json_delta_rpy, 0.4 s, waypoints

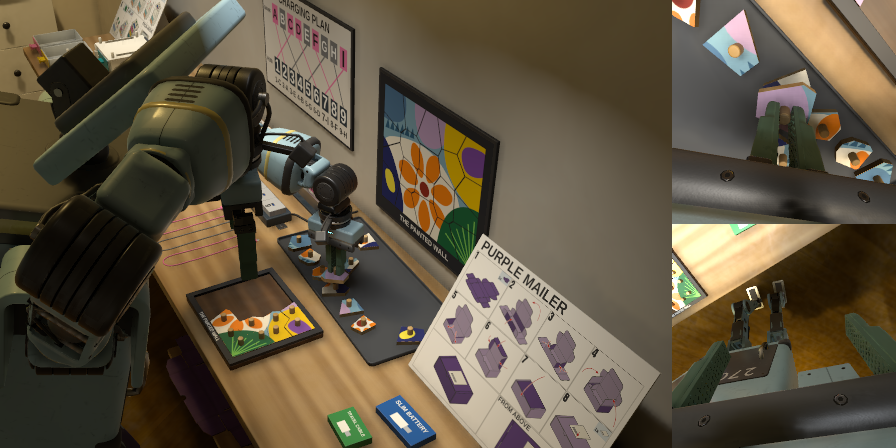R 256 -201 1293, 0 0 -100, 0 -100 0, 110. L 491 286 868, 1 1 -100, -70 71 0, 11. Base. Camera 188 -1056 1873, 19 82 -54, 97 -22 0

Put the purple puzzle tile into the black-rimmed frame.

{"right": {"position": {"x": 0.0, "y": 0.0, "z": 0.3}}, "left": {"position": {"x": -92.6, "y": -18.7, "z": -0.7}, "rotation": {"roll": -0.1, "pitch": 0.4, "yaw": 40.3}, "grip": 0.06}}
